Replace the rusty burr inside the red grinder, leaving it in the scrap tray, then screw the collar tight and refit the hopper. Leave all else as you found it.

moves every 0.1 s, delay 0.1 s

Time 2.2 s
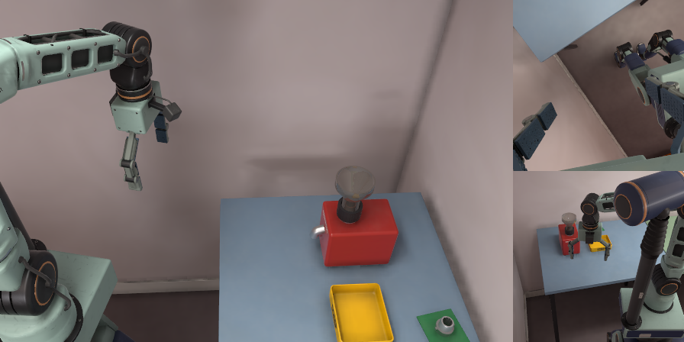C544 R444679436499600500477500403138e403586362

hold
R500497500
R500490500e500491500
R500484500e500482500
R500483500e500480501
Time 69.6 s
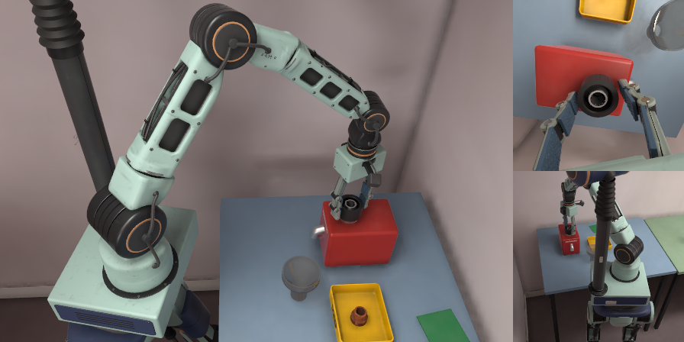C544 R557721444500600500415500447068e487600428

R500500500500447500500
R501500500500447500500
R500499500500447500500e505498489
R500500500500447500500
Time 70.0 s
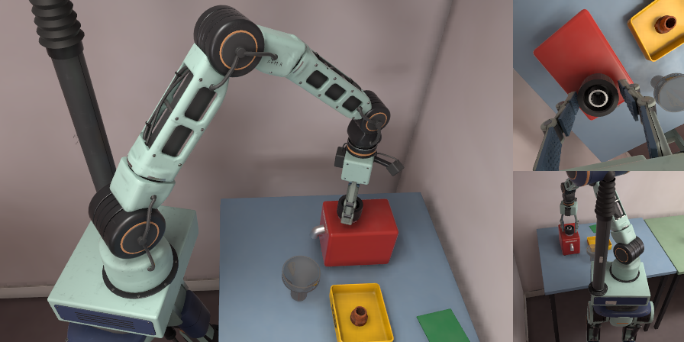C544 R557721444500600500480500402068e489599422

R500500500500447500500
R501500499500447500500
R500499500500447500500
R500499500500447500500
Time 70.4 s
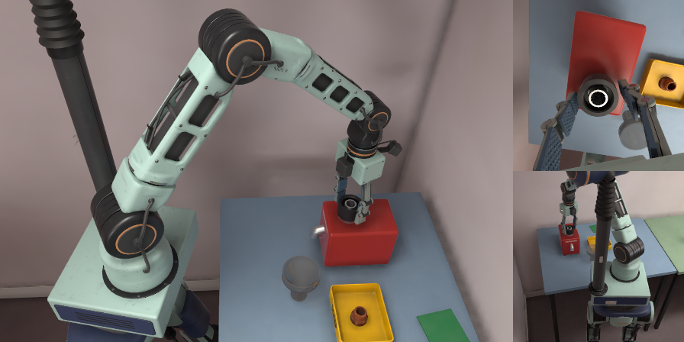C544 R556721444500600500557500418068e492598416

R500500500500448500500
R500500500500447500500
R500500500500447500500
R500500500500447500500
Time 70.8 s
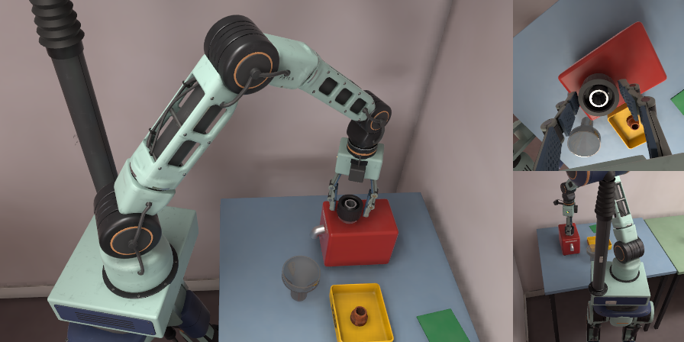C544 R556721444500600500599500484068e495598410

R500500500500448500500
R500500500500448500500
R500500500500447500500
R500500500500447500500e505502490
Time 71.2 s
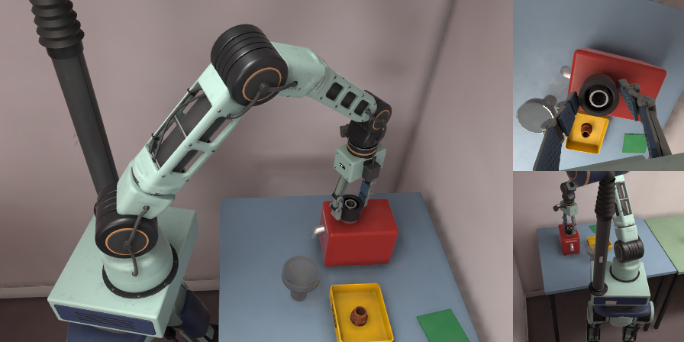C544 R556721444500600500580500560068e498599404

R500500500500448499500
R500500500500447499500
R500500500499447500500
R500500500499447500500
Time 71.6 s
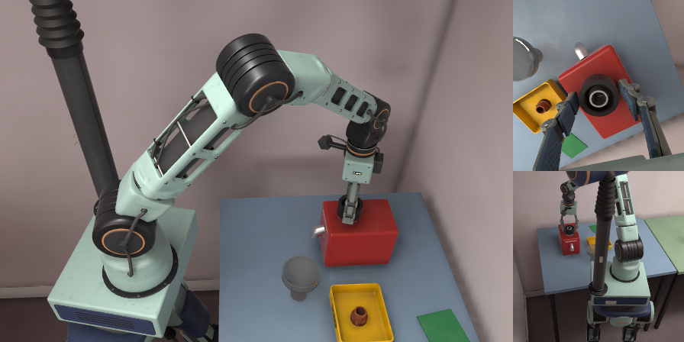C544 R556721444500600500513500599068e500600399

R500500500500452500500
R500500499500472500500
R500500500500491500500
R500500501
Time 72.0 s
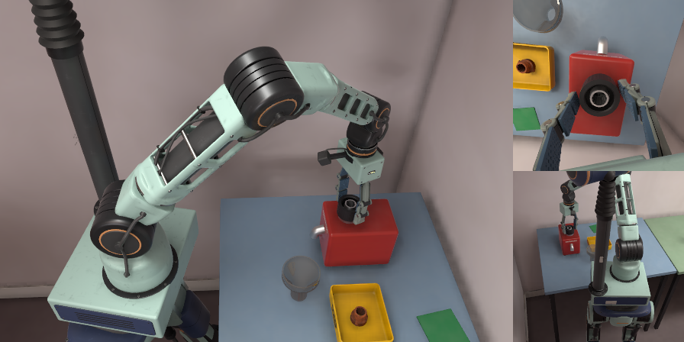C544 R556721444500600500459500591068e503602394

hold
R500500500500500500460
R500500500500500500460
R500500500500500500460
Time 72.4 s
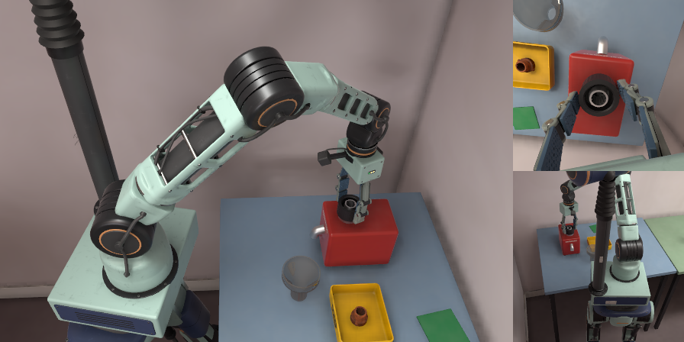C544 R556721444500600500459500591060e503602394

R500500499500500500460
R500500500500500500490
R500500500500500500490
R500500500500505500490
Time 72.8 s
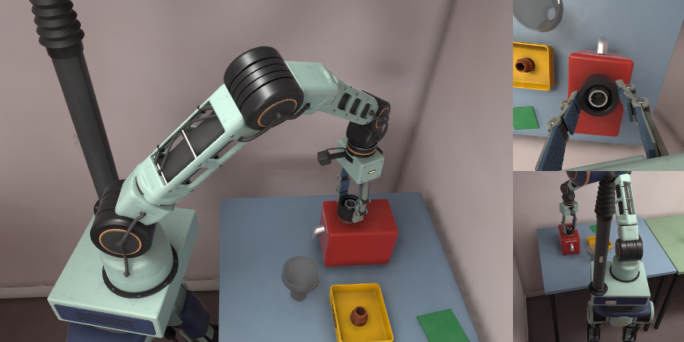C544 R556721444500600500459500591058e503602394

R500500500500525500500
R500501500500544500500
R500501500501552500500
R500501500501553500500
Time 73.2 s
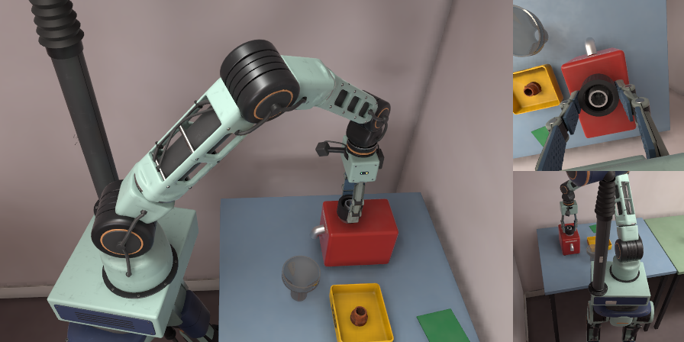C544 R556721444500600500503500600058e501601396

R500501500501553500500
R500501500501553500500
R500501500501553500500
R500501500501553500500
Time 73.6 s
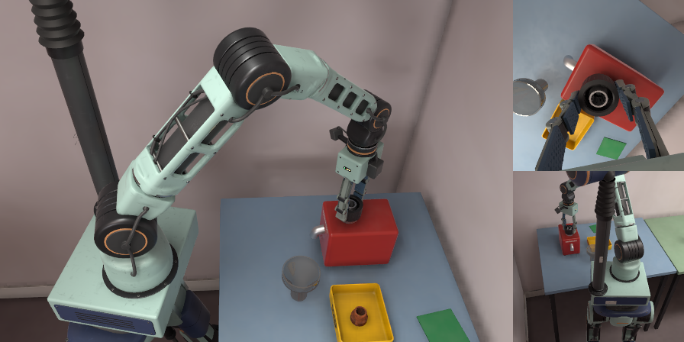C544 R556721444500600499574501568058e499599403

R500501500501553499500
R500501500501553499500e491497515
R499501500501553499500
R499501500500553499500
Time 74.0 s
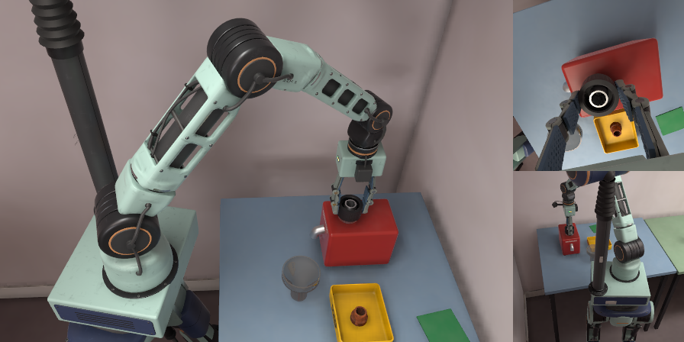C544 R557721444499600500600501494058e496598408

R499501500500553500500
R499501500500552500500
R499501500500553500500
R499501500500553500500
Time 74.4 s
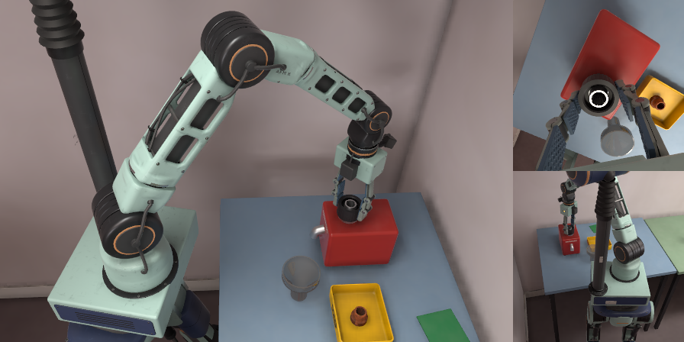C544 R557721444500600500565500424058e493598414

R499501501500552500500
R499502501500553500500
R499502501500553501500e493503517
R499502501500552501500
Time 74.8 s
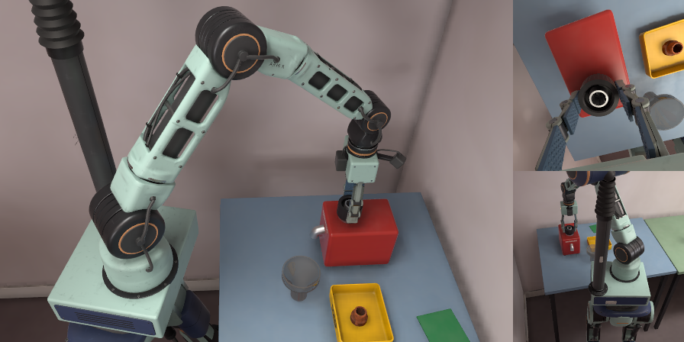C544 R557721444500600500490500400058e490598420

R499502501500553501500
R499502501500553500500
R499502501500553500500
R499502501500552501500
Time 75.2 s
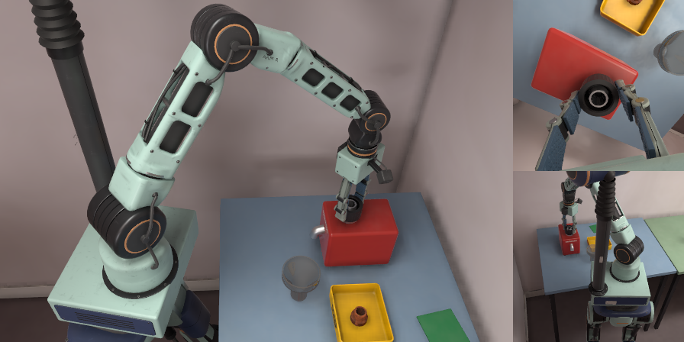C544 R557721444500600500422500438058e487600426

R499502501501553501500
R499502502500553501500
R499503502500553501500
R499503502500553501500e493509519
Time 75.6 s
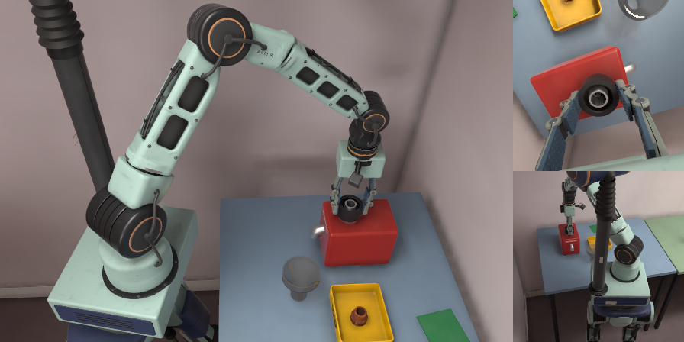C544 R557721444500600500401500513058e485601432

R499503502500553501500
R499503502500552501500
R499503502500553501500
R499503502500548502500
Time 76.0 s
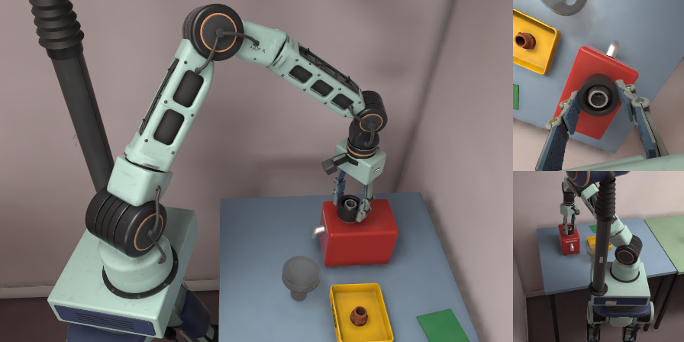C544 R557721444501600500440501580058e482605440

R499503502500529501500
R499503502501509501500
hold
hold
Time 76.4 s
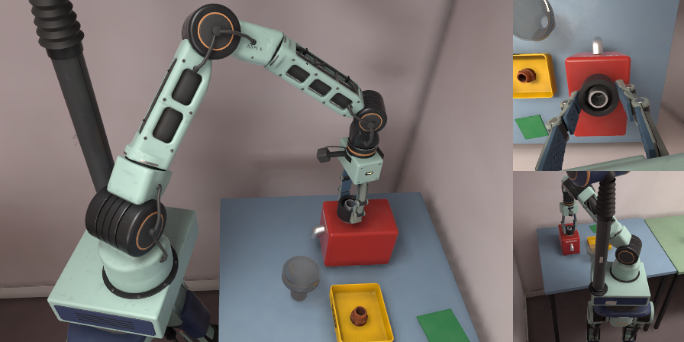C544 R557721444501600499472501596058e481607444

R500500500500500500500
hold
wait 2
R500500501500499500510
hold
